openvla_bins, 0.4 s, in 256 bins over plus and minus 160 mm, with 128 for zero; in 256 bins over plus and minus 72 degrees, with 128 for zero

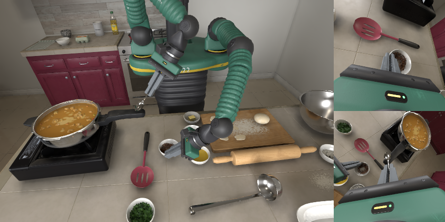R -65 -74 699, -51 75 43, -79 -60 10, 6. L 7 176 746, -65 47 60, 5 -76 65, 5. Base. Camera 626, -5 -80 -60

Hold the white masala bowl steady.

190 170 162 99 140 114 0 128 128 128 128 128 128 0 128 128 128
